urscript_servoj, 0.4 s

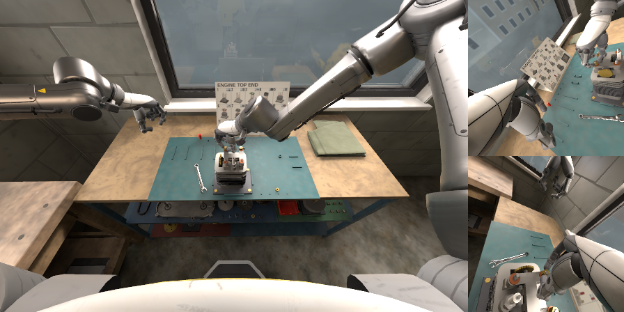R joints 111 41 -129 118 14 -19 106, 554 32 210, 2 2 -100, 57 82 3, 3, tips 17 36 122, 19 64 124, 7 47 74, -10 44 66. L joints 85 89 -90 129 77 -40 31, 581 286 297, 0 0 -100, -81 58 0, 13, tips 16 -30 123, 18 -72 124, 7 -47 80, -11 -44 71. Torso joints 825. Base. Head 0 50. Camera 133 1 669, 64 0 -77, 0 -100 0
servoj([1.9303, 0.7075, -2.2549, 2.0578, 0.2416, -0.3318, 1.8458]) # right
rq_move(247) # right
set_thumb([0.017, 0.036, 0.122]) # right
set_index([0.019, 0.064, 0.124]) # right
set_middle([0.007, 0.047, 0.074]) # right
set_ring([-0.010, 0.044, 0.066]) # right
servoj([1.4844, 1.5583, -1.5626, 2.2577, 1.3386, -0.6915, 0.5448]) # left
rq_move(222) # left
set_thumb([0.016, -0.030, 0.123]) # left
set_index([0.018, -0.072, 0.124]) # left
set_middle([0.007, -0.047, 0.080]) # left
set_ring([-0.011, -0.044, 0.071]) # left
set_torso([0.825])
set_base([0.000, 0.000, 0.0000])
set_head([-0.0015, 0.8731])

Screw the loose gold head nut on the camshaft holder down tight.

servoj([1.8689, 0.6857, -2.2279, 1.7324, 0.0170, 0.3929, 1.4702]) # right
rq_move(234) # right
set_thumb([0.016, 0.032, 0.122]) # right
set_index([0.018, 0.067, 0.124]) # right
servoj([1.4866, 1.5610, -1.5618, 2.2577, 1.3447, -0.6925, 0.5404]) # left
rq_move(223) # left
set_torso([0.824])
set_base([0.000, 0.000, 0.0002])
